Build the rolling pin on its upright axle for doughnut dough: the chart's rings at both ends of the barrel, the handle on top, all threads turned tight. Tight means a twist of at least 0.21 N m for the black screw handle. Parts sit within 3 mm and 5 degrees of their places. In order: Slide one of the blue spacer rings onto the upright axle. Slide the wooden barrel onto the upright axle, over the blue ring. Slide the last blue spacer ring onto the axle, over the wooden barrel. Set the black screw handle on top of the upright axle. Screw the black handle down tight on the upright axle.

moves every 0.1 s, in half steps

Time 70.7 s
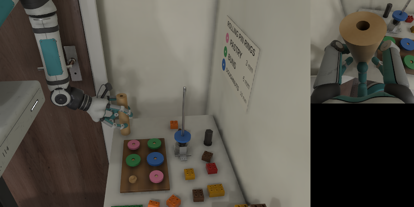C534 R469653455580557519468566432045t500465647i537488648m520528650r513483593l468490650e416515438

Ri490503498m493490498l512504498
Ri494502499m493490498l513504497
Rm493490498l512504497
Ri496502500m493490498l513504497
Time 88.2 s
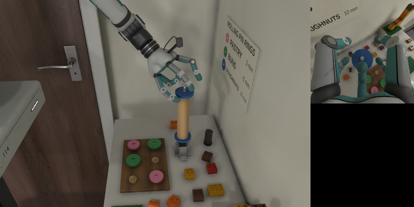C534 R524604427564567463424560477066t500445646i555482648m530537649r512483593l456483649e428492402

Ri496501499m500503498l497501498
hold
Rm499500499l500501499
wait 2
R481484508
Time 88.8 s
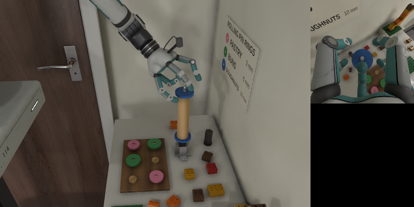C534 R524604427564567463424560477067t500447647i550484646m530541647r512483593l452484647e428492402

R464468518
R453460524
R455464523
R472478513
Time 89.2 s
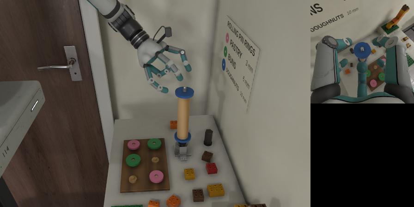C534 R516597432565567463424561477067t500447647i550484646m530541647r512483593l452484647e421488401

hold
R500498498
hold
hold
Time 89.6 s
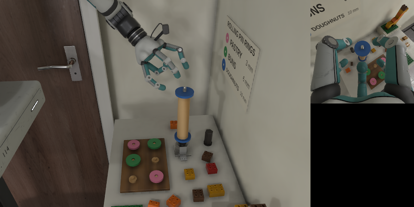C534 R515596433564567463424560477067t500447647i550484646m530541647r512483593l452484647e421487401

hold
R503498510504504502500t500503500i497501500m498497500r481526545l503502500
R511500526509508505500t500507500i494502500m495494500r471540554l507503500
R521506539515512510500t500510500i491503500m494492500l510503500
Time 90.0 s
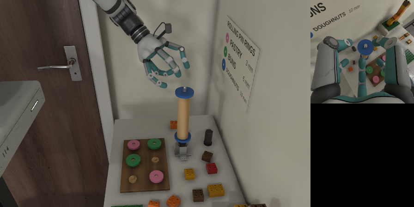C534 R517597437561570463421559483053t500451647i547485646m528538647r495506636l455486647e422489402

R530512546519514512500t500511500i489504500m493491500l511503500
R543522546523518513500t500512500i489504500m493490500r493510505l512504500
R554532539524520515500t500512500i489504500m493490500l512504500
R559542526522520517500t500512500i489504500m496494500l505502500
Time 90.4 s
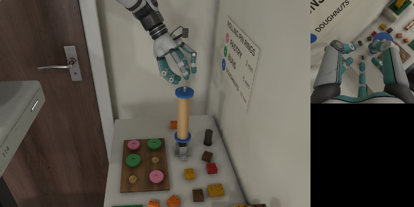C534 R527604447547582468414550504048t500466647i535489647m520527647r484522647l469490647e431496408

R561550510522522517500t500505500i494502500m496496500l505502500
R561556496522522517500t500504500i495501500m497497500l504501500
R558560485520522517500t500502499i497501499m497497499r502498499l504501499
R553564478520522519500t500508497i490503496m494491495r506492496l511503495
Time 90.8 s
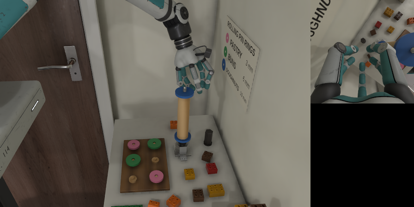C534 R540617446529592474410536526040t500471646i528491646m516523647r484522646l473491647e446509410

R548564474520520519500t500501500i498501500m500499500r500501500l501500500
R540564471520520517500m501501501
R532564470522522517500
R526564471522522517500
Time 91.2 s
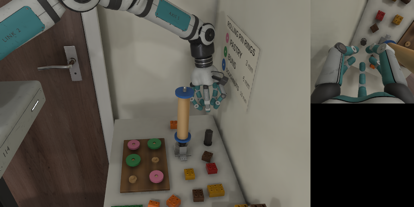C534 R547631441514598484412520543039t500472646i526492646m516522646r484522646l474491647e458523407

R520562472522520517500l499500500
R511558477520518515500
R504554482517516512500
R499546490509510507500
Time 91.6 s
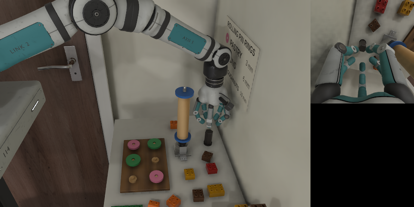C534 R550644437501600497417502556040t500472646i527492646m516522647r484523646l473491647e466534402

R499534494506504503500
R497516496
R496504498
hold
